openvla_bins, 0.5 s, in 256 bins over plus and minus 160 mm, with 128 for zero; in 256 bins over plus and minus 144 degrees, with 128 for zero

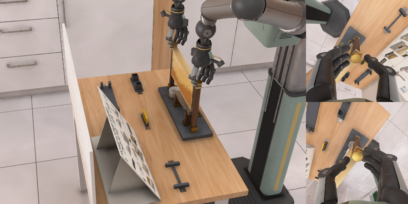R 104 -276 2043, -3 81 59, 63 -44 64, 36, tips 0 -27 145, 23 26 147, 0 26 147, -23 26 146. L 189 -85 1787, -3 81 59, -69 41 -59, 36, tips 0 27 144, 23 -26 146, 0 -26 146, -23 -26 146. Base. Camera 1266, 3 -81 -59

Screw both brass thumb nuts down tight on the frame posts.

130 125 132 130 83 95 72 128 128 128 128 128 128 128 128 128 128 128 128 130 125 132 130 83 95 73 128 128 128 128 128 128 128 128 128 128 128 128 128 128 128
